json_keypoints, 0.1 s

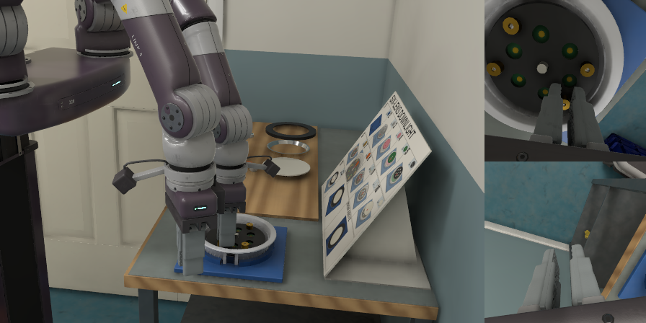R 474 -321 138, 1 0 -100, -60 80 0, 17. L 455 -87 51, -1 0 -100, 48 -88 -1, 13. Base. Camera 718 -951 553, -25 90 -36, 96 28 4
{"right": {"points": [473.2, -321.2, 257.7, 485.1, -335.7, 137.7, 462.8, -306.2, 137.6]}, "left": {"points": [455.5, -86.9, 171.0, 462.5, -100.8, 50.9, 446.8, -72.3, 51.1]}, "base": [0.0, 0.0, 0.000]}

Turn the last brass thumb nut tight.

{"left": {"points": [456.5, -91.9, 171.0, 455.9, -104.3, 51.0, 455.5, -77.8, 51.1]}}
